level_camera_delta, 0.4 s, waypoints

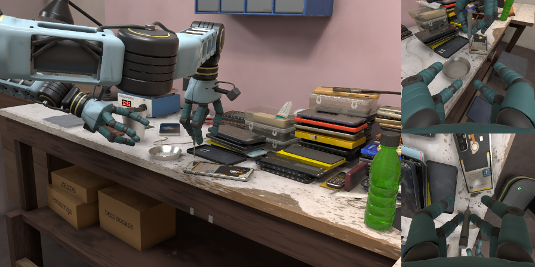R 3 276 982, -5 99 14, -55 9 -83, 44, tips 19 -30 131, 19 30 131, -19 10 129, -19 -14 131. L -157 293 1024, 89 42 -16, -17 0 -98, 87, tips 19 52 131, 19 -51 131, -19 -18 131, -19 18 131. Camera 1070, 0 27 96, 100 -1 0

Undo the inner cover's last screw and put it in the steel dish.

R480501496501626502501i500500500m500485493r500518492 L500500500500500500499t500500500i500500500m500500499r500500499
